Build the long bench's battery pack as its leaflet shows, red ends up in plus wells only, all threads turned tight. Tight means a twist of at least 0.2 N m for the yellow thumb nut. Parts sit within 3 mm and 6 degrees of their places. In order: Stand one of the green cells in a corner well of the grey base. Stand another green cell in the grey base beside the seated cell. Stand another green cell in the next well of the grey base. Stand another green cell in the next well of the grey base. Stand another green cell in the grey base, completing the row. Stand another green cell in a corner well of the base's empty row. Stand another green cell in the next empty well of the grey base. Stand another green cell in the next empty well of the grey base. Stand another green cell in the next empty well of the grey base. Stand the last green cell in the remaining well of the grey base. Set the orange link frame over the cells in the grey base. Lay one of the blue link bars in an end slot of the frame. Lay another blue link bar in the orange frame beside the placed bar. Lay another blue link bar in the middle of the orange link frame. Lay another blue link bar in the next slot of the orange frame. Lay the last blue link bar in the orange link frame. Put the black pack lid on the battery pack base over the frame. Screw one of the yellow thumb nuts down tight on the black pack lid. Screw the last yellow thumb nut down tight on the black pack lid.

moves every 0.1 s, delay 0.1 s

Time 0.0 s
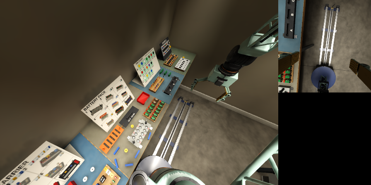C554 R630650351500600500582500443176e599468292

hold
B498500500
B492500500
B484500500
B475500500
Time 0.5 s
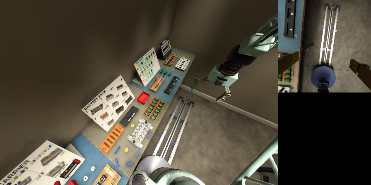C554 R630650351500600500582500443176e599468292

B467499500
B460499501
B455500501
B449500500
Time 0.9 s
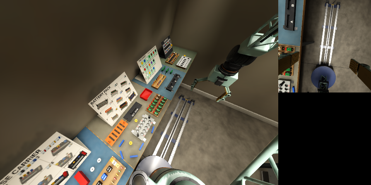C554 R630650351500600500582500443176e599468292

B444499500
B440499501
B437500501
B435500500
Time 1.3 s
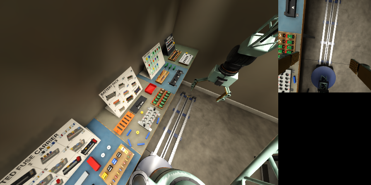C554 R630650351500600500582500443176e599468292

B434499500
B434499501
B435500501
B437500501
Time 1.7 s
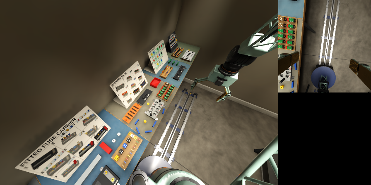C554 R631650351500600500582500443176e599468292

B441499500
B445499500
B449500501
B455500501
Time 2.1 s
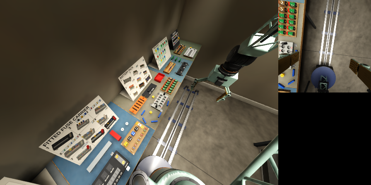C554 R630649351500600500582500443176e599468292

B461500500
B469500500
B476500500
B484500500
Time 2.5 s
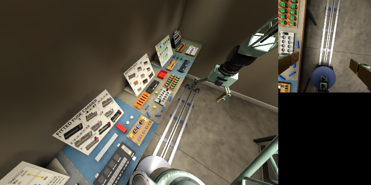C554 R631649351500600500582500443176e599468292

B492500500
hold
hold
hold
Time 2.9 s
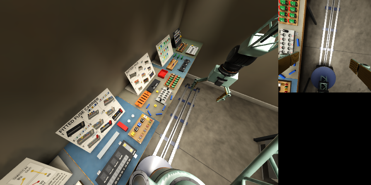C554 R630650351500600500582500443176e599468292

hold
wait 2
R500503500e500503500
R500509500e500509500
R500515500e500515500
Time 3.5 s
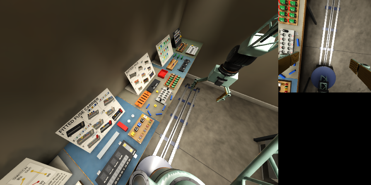C554 R630650351500600500582500443176e599469293

R500520500e500519500
R500524500e501522502
R500525500e501523503
R500522500e500521501
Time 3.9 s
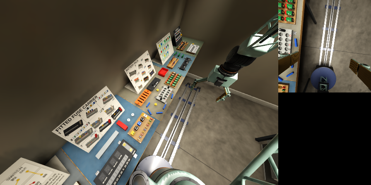C554 R630651351500600500582500443176e599470293

R500521500e500521500
R500521500e500521500
R500520500e500520499
R500519499e500520499
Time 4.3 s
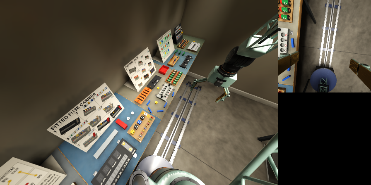C554 R630651351500600500582500443176e599470293

R500520500e500520500
R500520500e500520500
R500519500e500520500
R500519500e500520500
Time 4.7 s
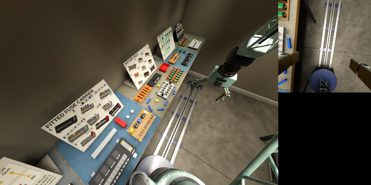C554 R630651351500600500582500443176e599470293

R500520500e500520500
R500520500e500520500
R500519500e500520499
R500520500e500520499
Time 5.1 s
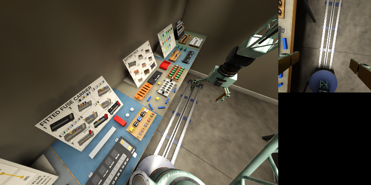C554 R631651351500600500582500443176e599470293

R500520500e500520499
R500517500e499518498
R500511500e498514496
R500505500e498507497
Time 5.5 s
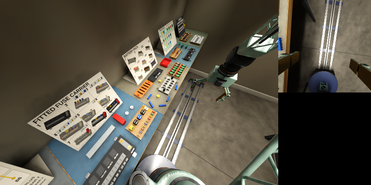C554 R630650351500600500582500443176e599469292

hold
hold
hold
hold
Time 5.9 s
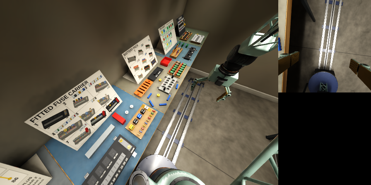C554 R631649351500600500582500443176e599468292

R500489502500504501460
R500479507500509503460
R501480523500518507460
R503491541500526511460
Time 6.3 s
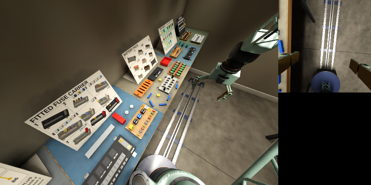C554 R631643354497600501576503435169e599466291

R503497555499531514460
R502497562500532515460
R502499567501529514460
R502501567502524513460
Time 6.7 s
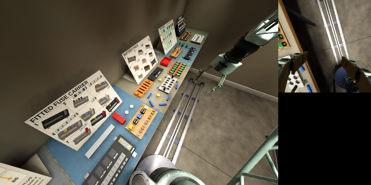C554 R632641378479598504538511408111e608478302

R502502567503521513460
R502503566504521514460
R502503566504520514460
R502503567504519515468
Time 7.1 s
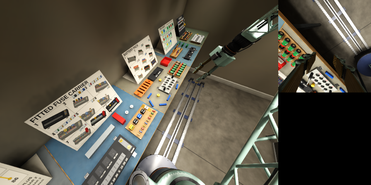C554 R633641407464593512504515401054e616495316

R502503567504519516500
R502504566504519517500
R502506565504520520500
R502509563505521523500
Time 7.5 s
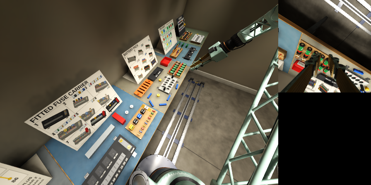C554 R633642435449583524474512404029e625517328

R503510555505519524500
R502509545505517522500
R502512530505514517500
R501512516505510512500
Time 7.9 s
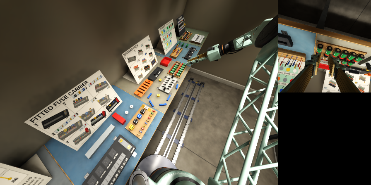C554 R634645456435565539449501414029e634538335

R501509507504506507500
hold
hold
hold
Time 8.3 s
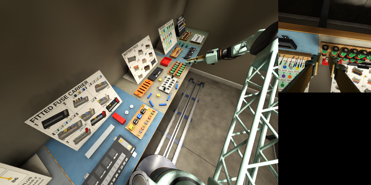C554 R635648459432557546444500417029e636541335

hold
hold
R500501501
R500503501
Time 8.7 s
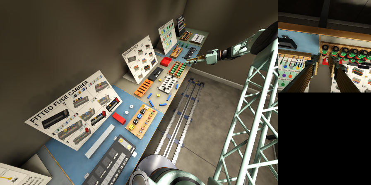C554 R635648460432557546443500418029e636541335

R500505502
R500506502
R500506501
R500506500
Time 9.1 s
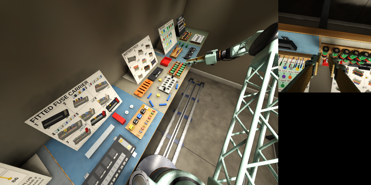C554 R635651460432557546444500417029e636543335

R500506500
R500506501
R501505501
R501505500
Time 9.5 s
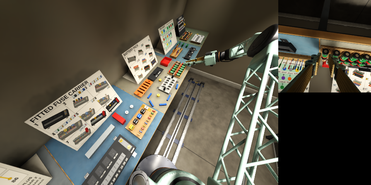C554 R635653460432557546443500418029e637545336

R500506500
R500506500
R500506500
R500503500
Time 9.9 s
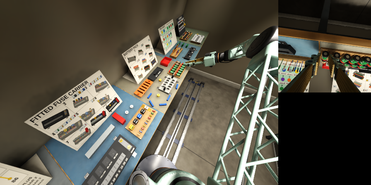C554 R635656460432557546443500418029e637546336

hold
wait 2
R500500500500500500488
hold
hold
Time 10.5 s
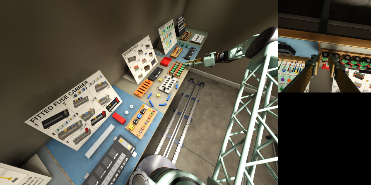C554 R635656460432557546444500417025e637546337

hold
R500499501
R500489501497499499500
R498477499494497498490
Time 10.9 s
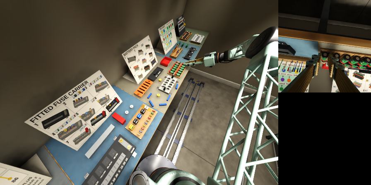C554 R635654460432558545444499417025e636546336

R491466493488495496500
R483460487484494494500
R476454480479493491500
R471452475476492490500
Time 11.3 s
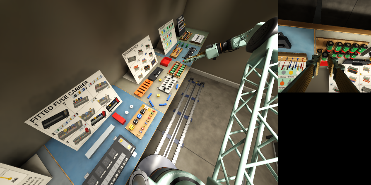C554 R628638455435571526449485415025e628536337

R465456470474491488500
R460464466473490488500
R455478461476491486500
R453492457480492485500
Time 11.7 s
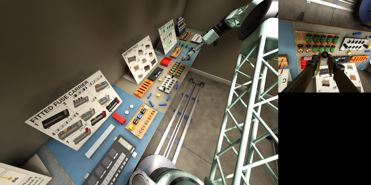C554 R612623441450586492453465419025e609525341

R452497455483493483500
R453498455484493482500
R453498455486493481500
R453499456489494480500
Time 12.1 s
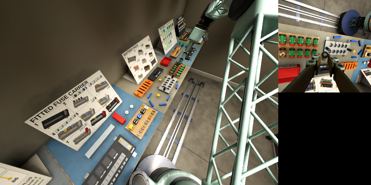C554 R591622421474592470450461423025e586507338

R453500456492494479500
R453502455494493479500
R456509458496493478500
R459517461499493477500
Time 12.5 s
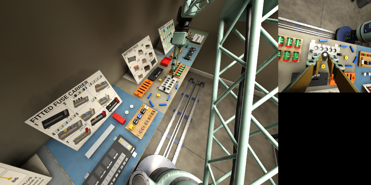C554 R572624403506592462446472421025e560492330

R461524464501492477500
R464527465503492477500
R470529471503493480500
R477529477503494485500
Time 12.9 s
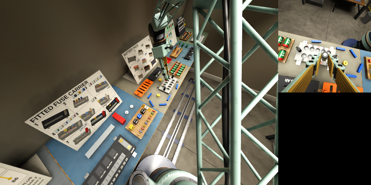C554 R557636388541586469449493414025e535488325

R486527486502496491500
R494523494501498496500
R499515499500500499500
hold
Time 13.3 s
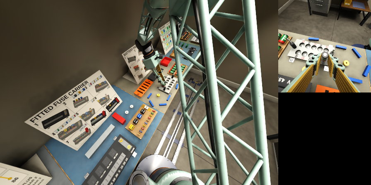C554 R553646384551581473452500412025e527492327

hold
hold
hold
R500502500
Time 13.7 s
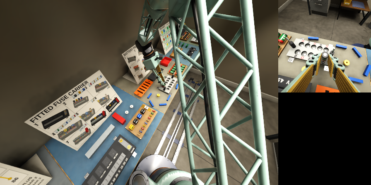C554 R553646384550582473452500412025e527492327

R500504500
R501506500
R501506499501500500500
R500506499
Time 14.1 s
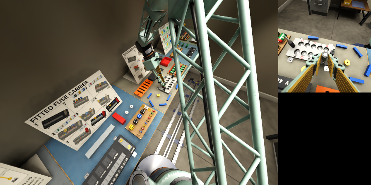C554 R553648384551582473452500412025e527493328

R500505500
R499506501
R499507501
R499505500
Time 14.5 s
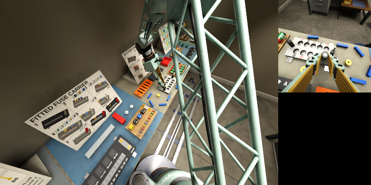C554 R553650384551582473452501412025e527494329

R499503500
hold
hold
R499500501500500501510
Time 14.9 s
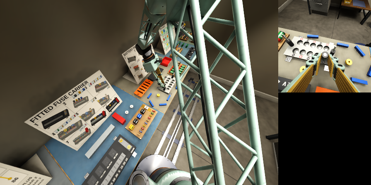C554 R553651384551582473452501412025e527494329

R499500501500500501504
hold
R500500500
R501494500499498501500
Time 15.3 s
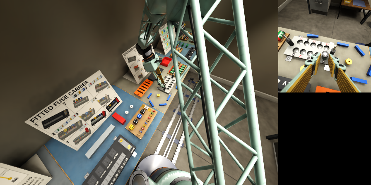C554 R553651384550582473452500412029e527494330

R500484500496494501500
R501481503492489503500
R504489507489484505500
R507496512485479506500
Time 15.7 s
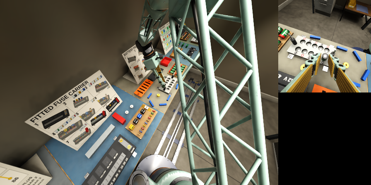C554 R554645386550582473467489406029e528492328

R508498514483475506500
R509499516482473507500
R510499515481473507500
R510500519481472508500
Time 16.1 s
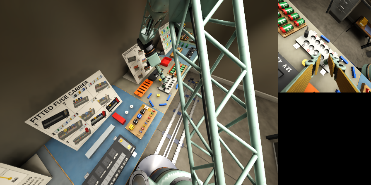C554 R558644392552580470508461408029e529497332

R511500521481472508500
R514500523481473508500
R514501525481474507500
R515501526481474507500
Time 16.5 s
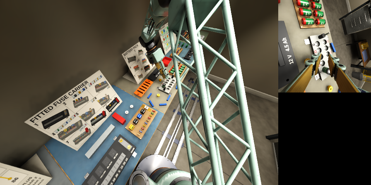C554 R563644403554578468547441435029e532504338

R515501526481474508500
R515501526481475509500
R514501526481475508500
R515501526481475508500
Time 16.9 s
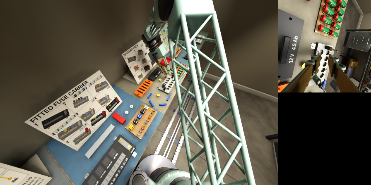C554 R569644414555576466574436478029e535515345

R515501525482476509500
R514501524481476509500
R512502522481475509500
R511503521481475510500
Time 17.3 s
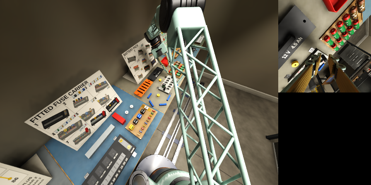C554 R575645425556574464583449524029e538526352

R511503517480476510500
R510505516480477510500
R508505515481477510500
R507504512483479509500
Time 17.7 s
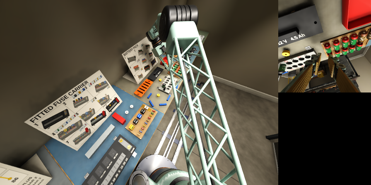C554 R580646432556573461574477564029e541537357

R505503510486482507500
R504506508489486505500
R502509505491489504500
R502509502494493503500
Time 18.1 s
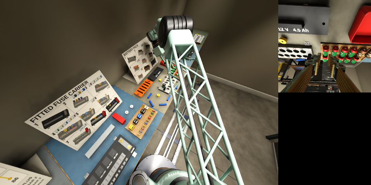C554 R581649435558571460559498581029e541544360

hold
R500500500
hold
hold
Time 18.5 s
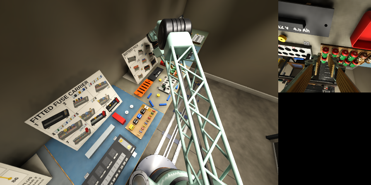C554 R582650436558571460557500582029e541545360

R500501500
R500503500
R501505499
R501506499
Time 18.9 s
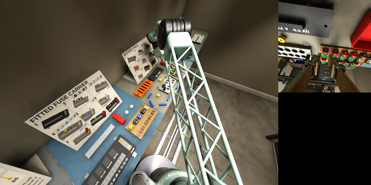C554 R582651435558571460557500582029e541546361

R501506500
R500506500500501500500
R500506500
R500506500
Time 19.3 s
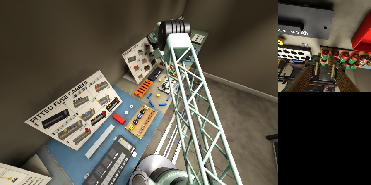C554 R582654435558571459558500582029e541548361

R500505500
R500505500
hold
R500501500
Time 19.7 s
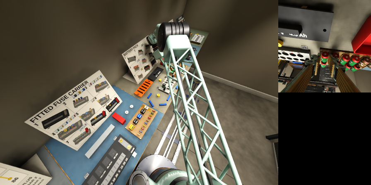C554 R582656435558571459558500582029e541549362

hold
hold
R500500500500500500488
hold
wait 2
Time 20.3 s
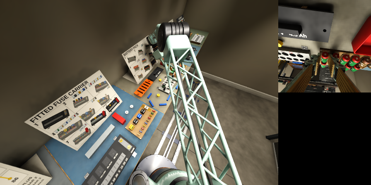C554 R582656435558571459558500582025e541549362

hold
hold
R500493500499499502500
R500482500497498505500
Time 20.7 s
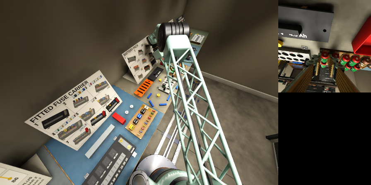C554 R582655435558571459557501582025e541548361

R500470496495497511500
R498464490492496520500
R496459484488494529500
R494455480486493536500
